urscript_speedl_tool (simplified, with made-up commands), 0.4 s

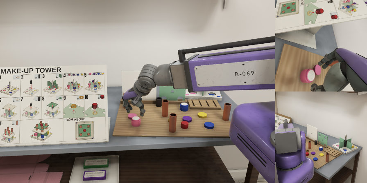R -13 465 876, 22 94 27, -78 0 63, 51, tips 15 15 122, 24 81 123, 6 81 123, -8 31 78, -18 32 70. Base. Camera 538, 0 39 92, 100 1 0

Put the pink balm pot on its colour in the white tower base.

speedl(in_tool([0.005, 0.000, 0.011, 0.00, 0.00, 0.00]), a=5)
rq_move(114)
set_thumb([0.000, 0.000, 0.000])
set_index([0.000, 0.000, 0.000])
set_middle([0.000, 0.000, 0.000])
set_ring([0.000, 0.000, 0.000])
set_little([0.000, 0.000, 0.000])
set_base([0.000, 0.000, 0.000])
